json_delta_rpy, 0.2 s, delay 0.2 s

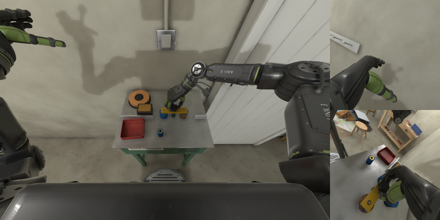R 455 -53 88, -1 0 -100, -30 95 0, 32, tips 16 24 124, 24 71 125, 6 71 125, -10 40 63, -21 39 57. L 462 346 443, 88 -38 -30, -48 -77 -43, 96, tips 15 12 123, 21 -106 124, 4 -106 125, -13 -107 122, -28 -104 102. Base. Head 0 54. Camera 96 1 564, 58 0 -81, 0 -100 0

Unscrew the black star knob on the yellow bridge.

{"right": {"position": {"x": 1.5, "y": 0.2, "z": 0.0}, "rotation": {"roll": 0.0, "pitch": 0.0, "yaw": 22.9}, "grip": 0.18, "thumb": {"thumb_x": -0.2, "thumb_y": 3.3, "thumb_z": -1.5}, "index": {"index_x": 0.0, "index_y": -2.1, "index_z": -0.5}, "middle": {"middle_x": 0.2, "middle_y": -2.0, "middle_z": -0.5}, "ring": {"ring_x": 0.1, "ring_y": -0.1, "ring_z": -1.8}, "little": {"little_x": -0.2, "little_y": -0.2, "little_z": -0.9}}, "left": {"position": {"x": 0.0, "y": 0.3, "z": -0.1}}}
